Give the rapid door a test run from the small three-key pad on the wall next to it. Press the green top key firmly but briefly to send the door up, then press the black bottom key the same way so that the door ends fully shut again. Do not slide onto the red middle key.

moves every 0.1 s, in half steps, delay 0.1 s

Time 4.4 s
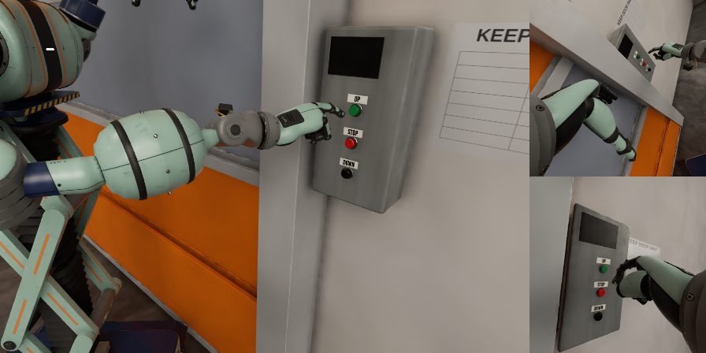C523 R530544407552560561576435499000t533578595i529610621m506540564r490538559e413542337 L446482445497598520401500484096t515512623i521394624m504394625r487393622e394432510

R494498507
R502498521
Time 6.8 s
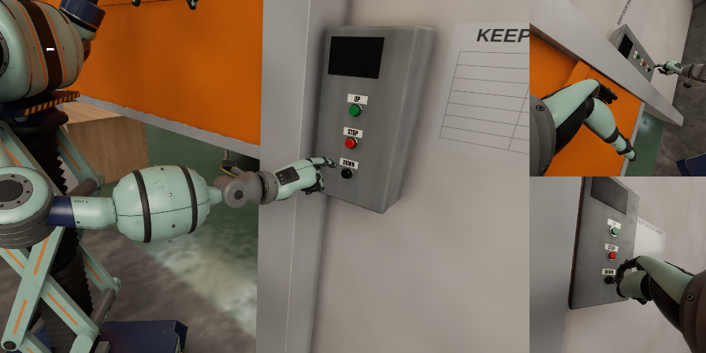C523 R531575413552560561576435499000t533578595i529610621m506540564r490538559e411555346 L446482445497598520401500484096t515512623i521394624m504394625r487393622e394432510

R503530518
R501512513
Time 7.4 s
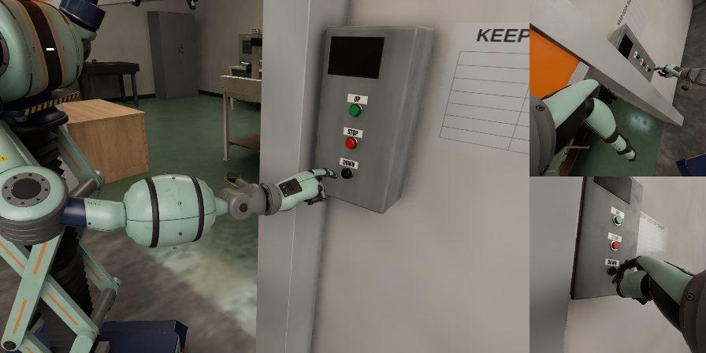C523 R533581415552560561576435499000t533578595i529610621m506540564r490538559e414557350 L446481445497598520401500484096t515512623i521394624m504394625r487393622e394432510

hold
hold
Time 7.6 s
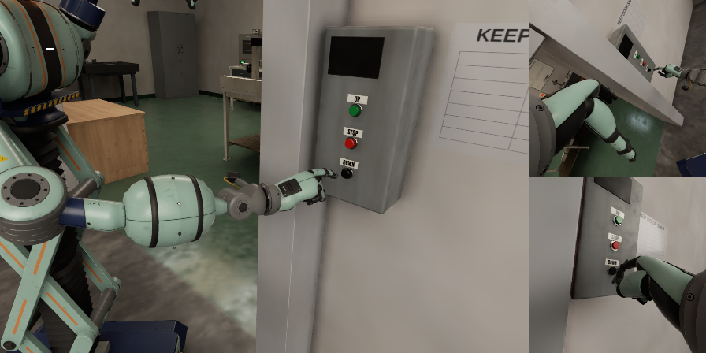C523 R533581415552560561576435499000t533578595i529610621m506540564r490538559e414557350 L446481445497598520401500484096t515512623i521394624m504394625r487393622e394432510

hold
hold
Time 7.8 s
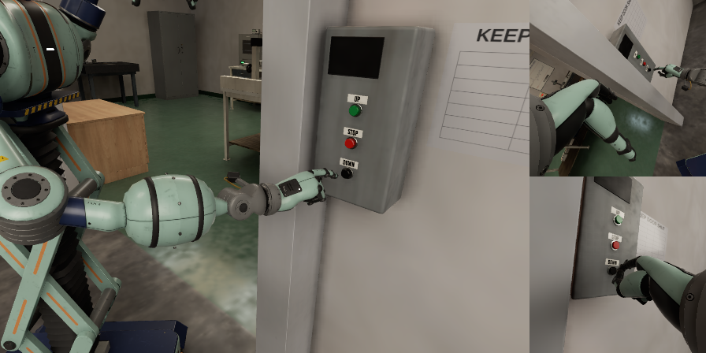C523 R533581415552560561576435499000t533578595i529610621m506540564r490538559e414557350 L446482445497598520401500484096t515512623i521394624m504394625r487393622e394432510

hold
hold
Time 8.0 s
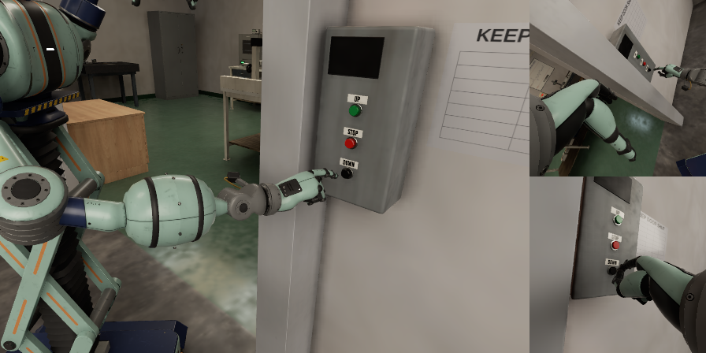C523 R533581415552560561576435499000t533578595i529610621m506540564r490538559e414557350 L446482445497598520401500484096t515512623i521394624m504394625r487393622e394432510

hold
hold
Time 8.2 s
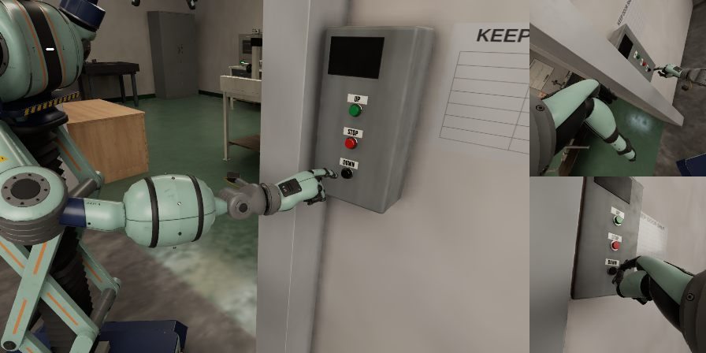C523 R533581415552560561576435499000t533578595i529610621m506540564r490538559e414557350 L446481445497598520401500484096t515512623i521394624m504394625r487393622e394432510

hold
hold
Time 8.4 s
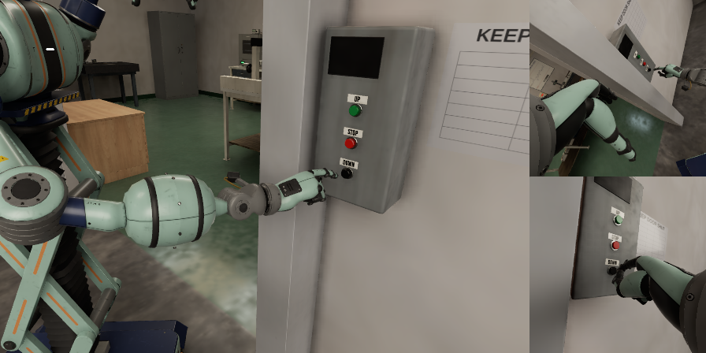C523 R533581415552560561576435499000t533578595i529610621m506540564r490538559e414557350 L446482445497598520401500484096t515512623i521394624m504394625r487393622e394432510

hold
R502496515
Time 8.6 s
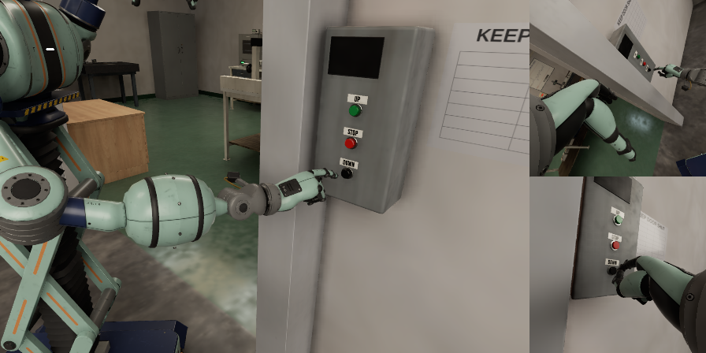C523 R533581415552560561576435499000t533578595i529610621m506540564r490538559e414557350 L446482445497598520401500484096t515512623i521394624m504394625r487393622e394432510

R513496527
R515496529
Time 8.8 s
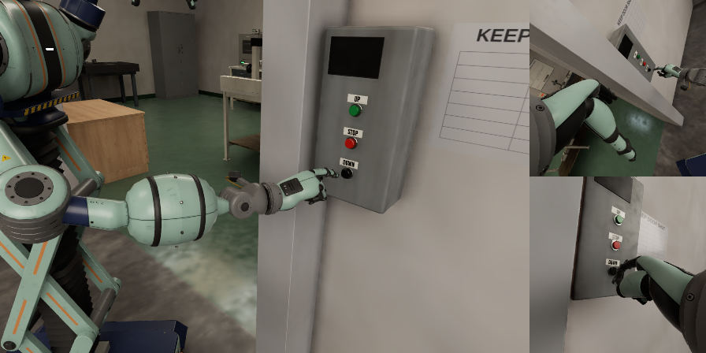C523 R534581417552560561576435499000t533578595i529610621m506540564r490538559e414557351 L446481445497598520401500484096t515512623i521394624m504394625r487393622e394432510

R510498524
R505498520
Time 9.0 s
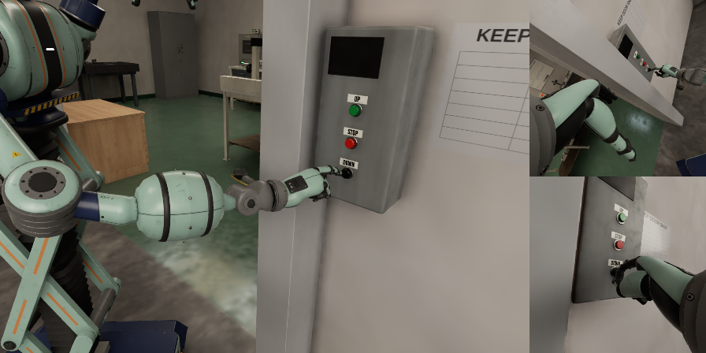C523 R537581420552560561576435499000t533578595i529610621m506540564r490538559e418556355 L446482445497598520401500484096t515512623i521394624m504394625r487393622e394432510

R503498518
R501498517
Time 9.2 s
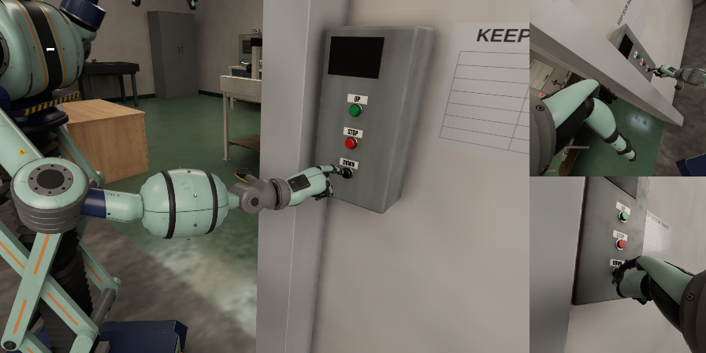C523 R538581421552560561576435499000t533578595i529609622m506540564r490538559e418555356 L446482445497598520401500484096t515512623i521394624m504394625r487393622e394432510

R498500514
R490502507i500503499
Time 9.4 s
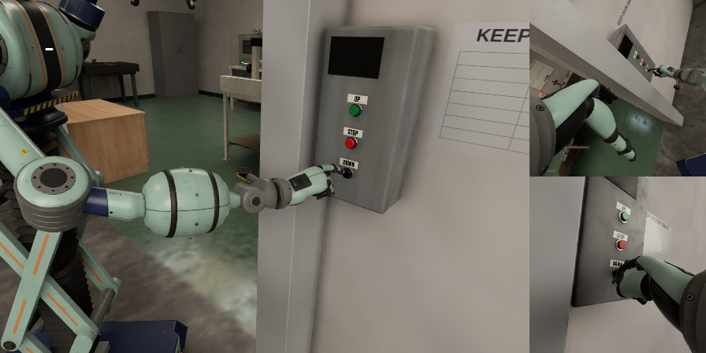C523 R538580421553559561575434498000t533578595i528607622m506540564r490538559e420555358 L445481444497598521401500484096t515512623i521394624m504394625r487393622e394432510

R479502494499498502500i501504499
R462502473i501504499
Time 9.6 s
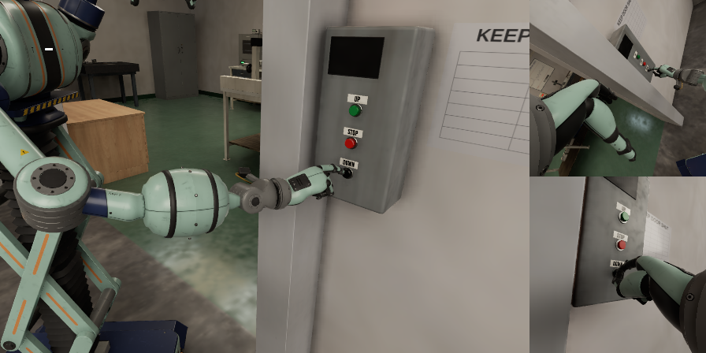C523 R538580421553559561576434498000t533578595i528609622m506540564r490538559e419556357 L446481445497598520401500484096t515512623i521394624m504394625r487393622e394432510

R449498454
R438498439i500499500
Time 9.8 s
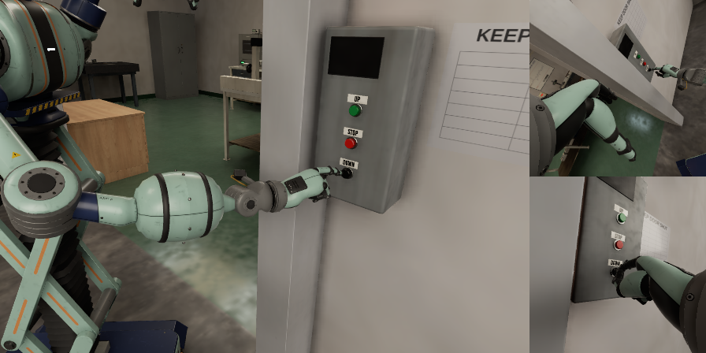C523 R534581417552560561576435499000t533578595i529611621m506540564r490538559e416556353 L447482445496598520401500484096t515512623i521394624m504394625r487393622e394432510

R433498435
R436498440
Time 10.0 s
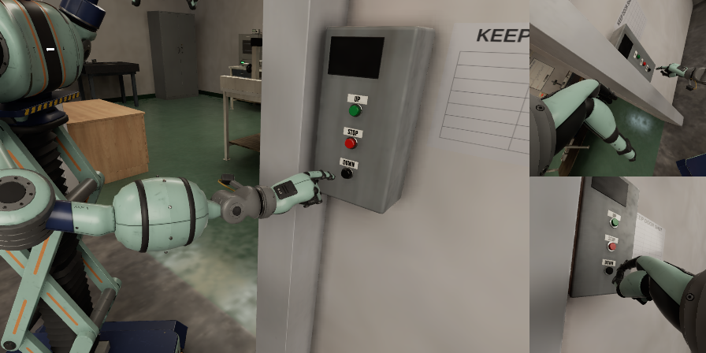C523 R528581409552560561576435499000t533578595i529610621m506540564r490538559e411556347 L446481445497598520401500484096t515512623i521394624m504394625r487393622e394432510

R444500447
R459500461
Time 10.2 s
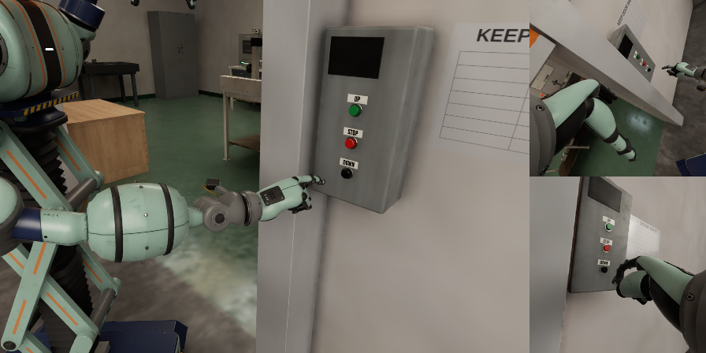C523 R522580403552560561576435499000t533578595i529610621m506540564r490538559e405556340 L446481445497598520401500484096t515512623i521394624m504394625r487393622e394432510

R472498475
R482498491
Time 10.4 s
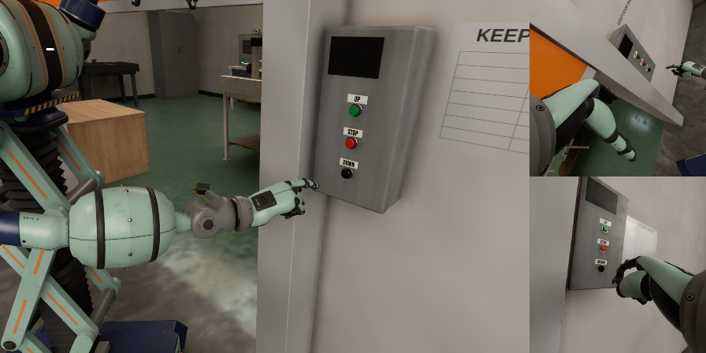C523 R519581399552560561576435499000t533578595i529610621m506540564r490538559e400555335 L446482445497598520401500484096t515512623i521394624m504394625r487393622e394432510

hold
hold
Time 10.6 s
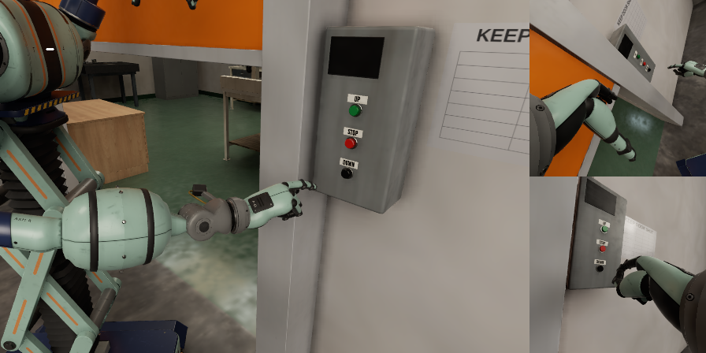C523 R518581398552559561576435499000t533578595i529610621m506540564r490538559e399554334 L446481445497598520401500484096t515512623i521394624m504394625r487393622e394432510

hold
hold
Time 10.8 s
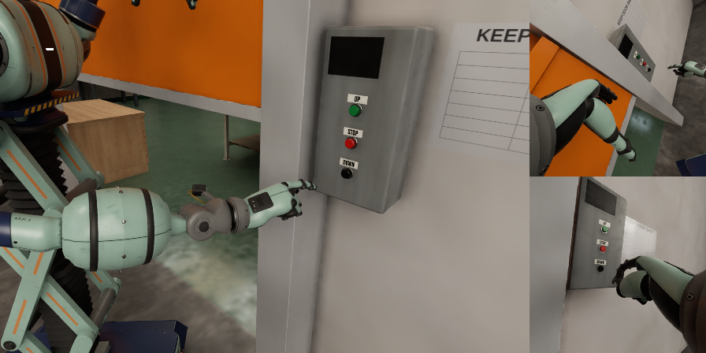C523 R518581398552560561576435499000t533578595i529610621m506540564r490538559e399554334 L446481445497598520401500484096t515512623i521394624m504394625r487393622e394432510

Rt500497504i499500501m500499502
Rt498481518i497499501m500496514r500497508
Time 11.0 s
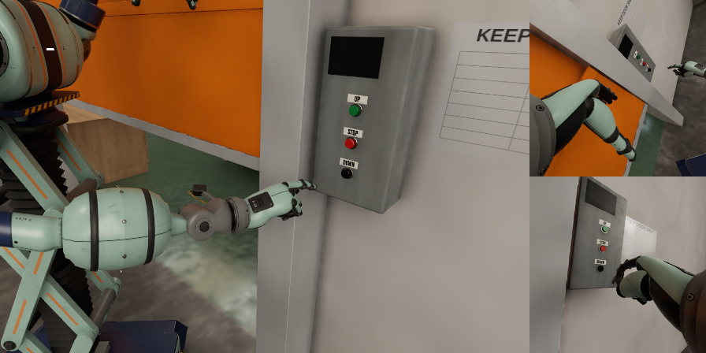C523 R518581398552560561576435499000t533578595i529610621m506540564r490538559e399554334 L446482445497598520401500484096t515512623i521394624m504394625r487393622e394432510

Rt491446531i494497502m499516546r499502535
Rt488422524i494496502m499544556r498530558
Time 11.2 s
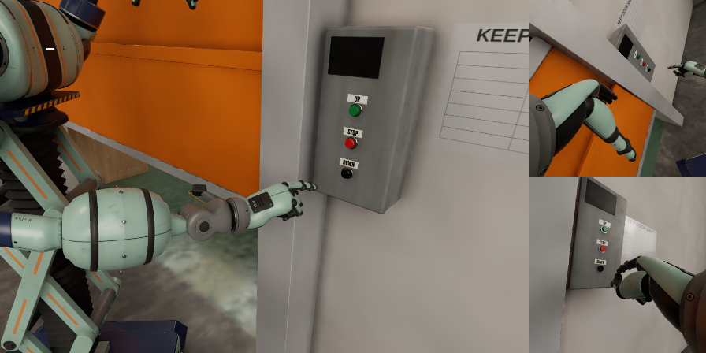C523 R518581398552560561576435499000t532567607i527610622m506537574r491536564e399554334 L446481445497598520401500484096t515512623i521394624m504394625r487393622e394432510

Rt487438512i495497502m499565542r497567551
Rt489459498m499551516r498565526
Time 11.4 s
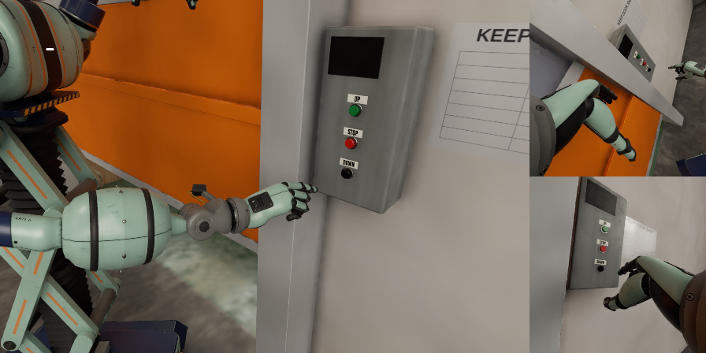C523 R518581398552560561576435499055t524516627i523607623m505565619r489550609e399554334 L446481445497598520401500484096t515512623i521394624m504394625r487393622e394432510

Rt493481496
Rm500510499r500514498
